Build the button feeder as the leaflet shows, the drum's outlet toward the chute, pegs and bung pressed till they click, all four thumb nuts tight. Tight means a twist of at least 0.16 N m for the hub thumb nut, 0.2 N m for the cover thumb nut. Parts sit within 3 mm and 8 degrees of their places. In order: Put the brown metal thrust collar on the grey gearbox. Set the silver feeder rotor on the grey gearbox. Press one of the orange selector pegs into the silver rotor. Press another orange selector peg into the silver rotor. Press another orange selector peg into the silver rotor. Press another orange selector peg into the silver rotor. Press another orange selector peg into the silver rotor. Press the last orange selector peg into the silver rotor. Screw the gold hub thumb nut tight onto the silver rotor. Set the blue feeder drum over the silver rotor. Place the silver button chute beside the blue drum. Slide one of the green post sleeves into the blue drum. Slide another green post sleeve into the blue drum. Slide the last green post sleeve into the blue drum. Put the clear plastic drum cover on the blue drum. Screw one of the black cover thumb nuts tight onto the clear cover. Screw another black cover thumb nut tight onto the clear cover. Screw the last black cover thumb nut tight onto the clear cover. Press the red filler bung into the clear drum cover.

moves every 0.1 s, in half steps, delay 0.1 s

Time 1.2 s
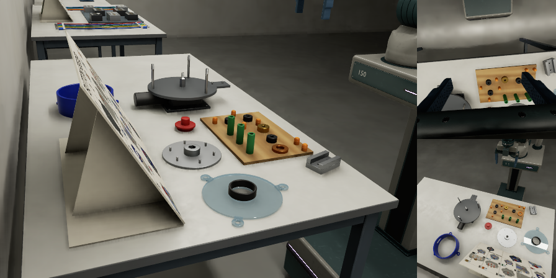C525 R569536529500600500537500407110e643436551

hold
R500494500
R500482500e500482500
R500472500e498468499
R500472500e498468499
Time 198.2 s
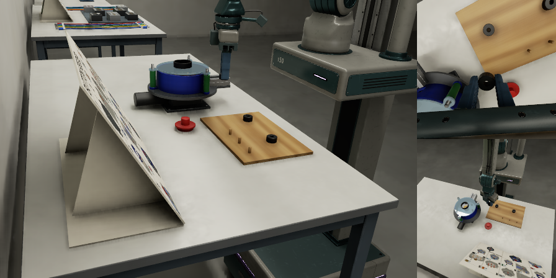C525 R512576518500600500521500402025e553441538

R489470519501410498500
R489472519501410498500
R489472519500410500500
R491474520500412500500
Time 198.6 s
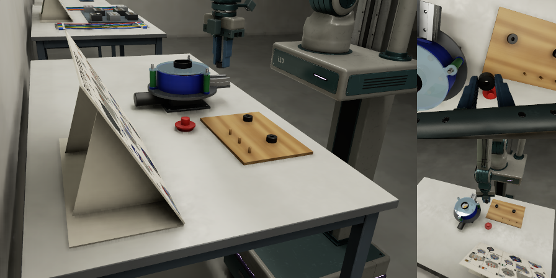C525 R509569522500600500578500437025e554439547

R489476519500414500500
R490482518500418500500
R490486516500426500500
R493488514500438500500
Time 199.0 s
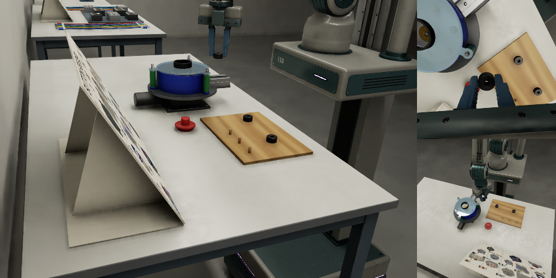C525 R507565526500600500600500496025e555437554

R494492511500446500500
R495494509500452500500
R495496509500458500500
R495498509500464500500
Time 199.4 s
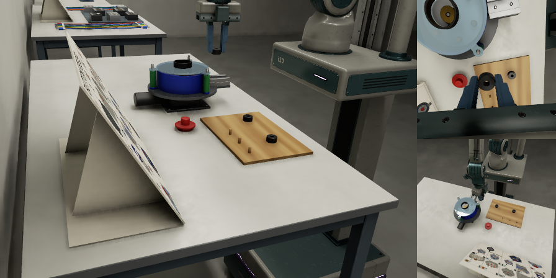C525 R506563529500600500594500535025e555437557

R495500507500468500500
R495502507500470500500
R497502508500470500500
R497502508500470500500
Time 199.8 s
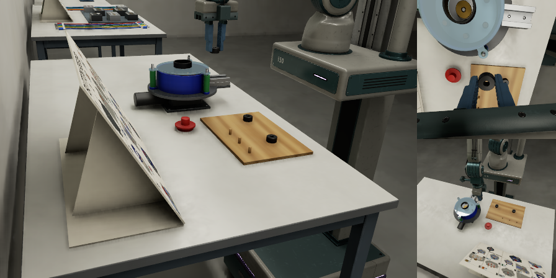C525 R505563530500600500582500557025e554437558

R497504508500470500500
R495508507500464500500
R495512509500458500500e488506504
R494518511500454500500e483508507
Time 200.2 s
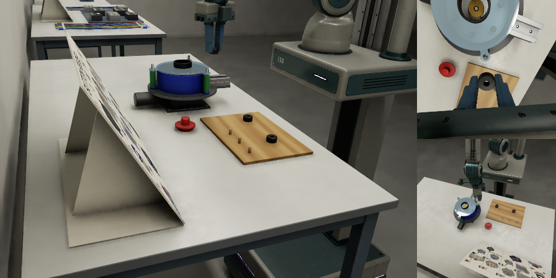C525 R504564532500600500565500576025e552438560

R494526511500452500500e475512510
R495534509500460500500e468516508
R496538505500472500500e465516503
R499526504499486502500e478510501
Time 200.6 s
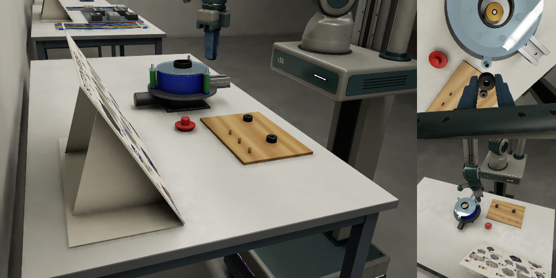C525 R503571534500600500537500593025e546441561

Re494504500
R502500501500500500500
hold
R498500499
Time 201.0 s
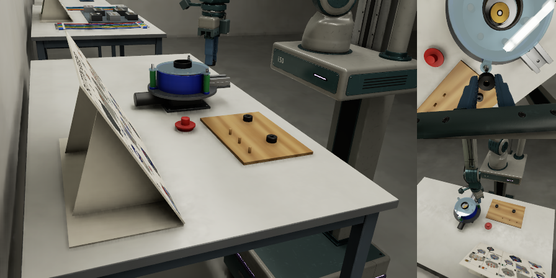C525 R503573534499600500534500594025e545442561

R496502501
R492504504
R492508504
R492508504
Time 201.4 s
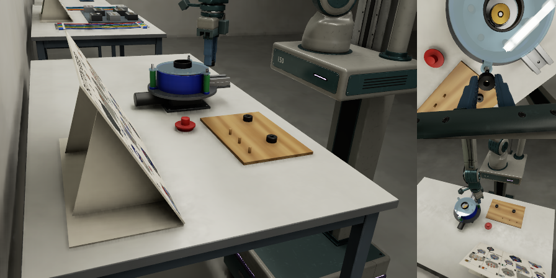C525 R502574535500600500534500594025e543443562

R492506504499500497500
R494506504
R497506503500500500500
R500506500
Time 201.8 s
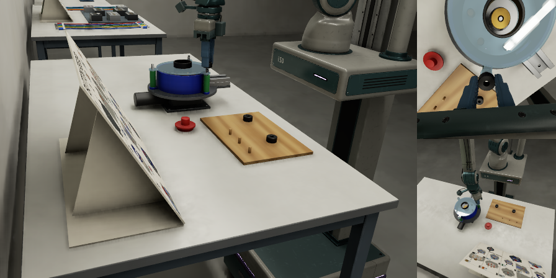C525 R500575536501600499534500594025e541444562

R501506498
R500508500
R500510500
R500510500
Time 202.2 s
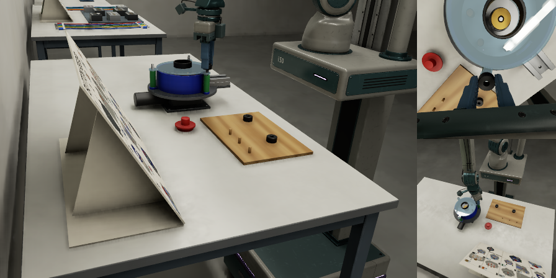C525 R500577536500600500534500594025e540445562

R500508500
hold
R500502500
hold
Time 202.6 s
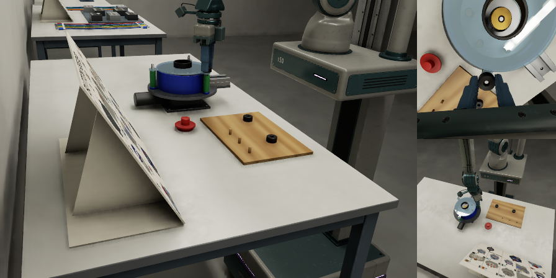C525 R500578536500600500534500594025e539445561

hold
R500502500500544500500
R500502500500590500500
R500502500503608499500
R500502500503610499500
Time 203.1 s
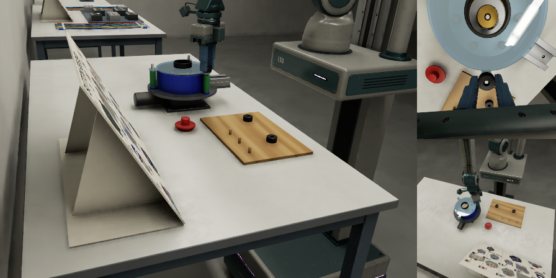C525 R500578536500600499570500572025e540445557

R500502500500610500500
R500502500500608500500
R500502500503608499500
R500502500503610499500
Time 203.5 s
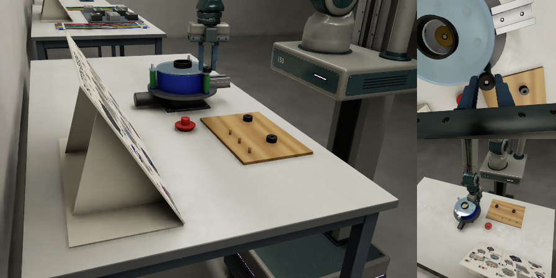C525 R500578536500600499600500499025e543444550

R500502500500610500500
R501502498500610500500e510502459
R501502498502610501500
R501502498502610501500
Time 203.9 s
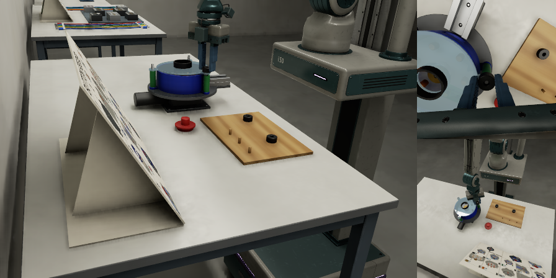C525 R501578535500600499567499426025e545444542

R498502499500610500500
R498502499500608500500
R498502499502608501500
R498502499502610501500
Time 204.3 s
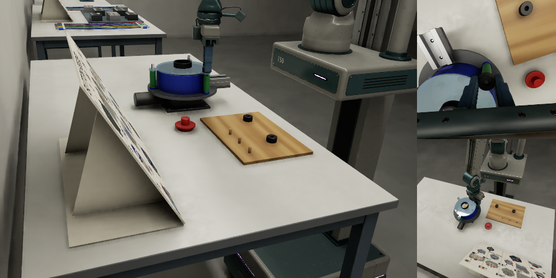C525 R501578535500600499492499400025e547445535

R498502499502610501500
R498502499502610501500
R498502499502610501500
R498502499500608500500
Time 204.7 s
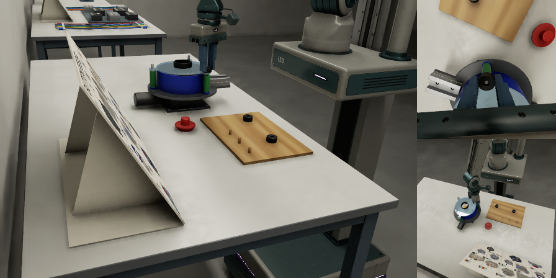C525 R501579535500600500421500438025e549448527

R498502499500608500500
R498502499502608501500
R498502499502610501500
R500502500502602501500
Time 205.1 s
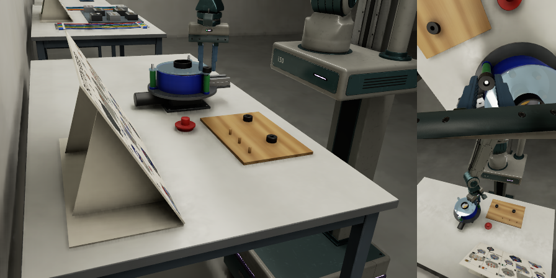C525 R500579535501600500401501515025e552451518

R500500500500564500500
hold
hold
R501500498500500500500
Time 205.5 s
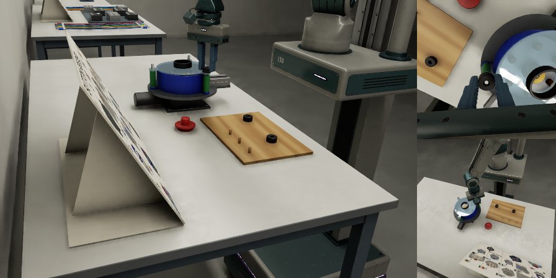C525 R500579535501600500414501551025e553453515

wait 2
R500500500500498500516
R500500500500488500500
R500502500500454500500
R499502502500418500500e493488527
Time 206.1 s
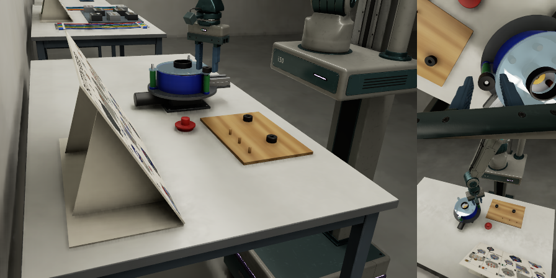C525 R500579535501600500410501544041e552452516

R499500502498402499500
R500498500498398499500
R500498500500398500500
R499500502500398500500
